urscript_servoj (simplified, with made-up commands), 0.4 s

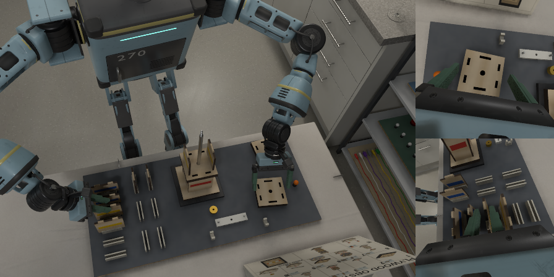R joints 110 61 -123 96 -41 37 -86, 470 -264 117, 8 67 -74, 99 -12 0, 22. L joints 100 51 -113 95 -132 34 55, 577 284 66, 52 -16 -84, -28 -96 1, 110. Torso joints 448. Base. Camera 984 -207 1250, -47 25 -84, 38 92 7
right: servoj([1.9260, 1.0691, -2.1442, 1.6784, -0.7107, 0.6507, -1.4958])
right: rq_move(205)
left: servoj([1.7503, 0.8834, -1.9797, 1.6524, -2.3061, 0.5961, 0.9557])
left: rq_move(0)
set_torso([0.448])
set_base([0.000, 0.000, 0.0000])

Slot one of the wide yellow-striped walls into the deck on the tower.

right: servoj([1.8366, 1.0400, -2.1039, 1.6190, -0.6729, 0.6447, -1.5718])
set_base([0.000, 0.000, -0.0001])
